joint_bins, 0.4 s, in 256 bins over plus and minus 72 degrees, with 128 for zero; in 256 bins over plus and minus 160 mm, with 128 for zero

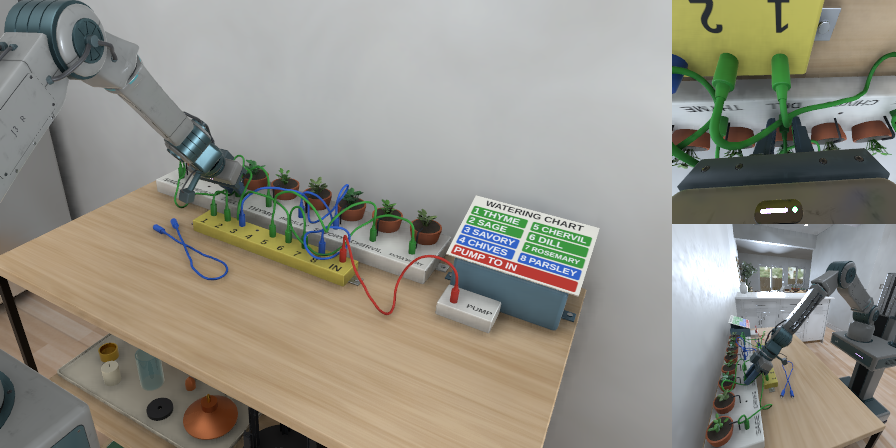R joints -17 54 -5 85 -64 3 73, 777 156 57, 65 6 -76, -10 100 0, 23. Torso joints 427. Base. Camera -76 -588 625, 75 42 -51, 51 -86 4

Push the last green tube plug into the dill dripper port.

125 122 124 136 129 126 129 53 128 128 128 128
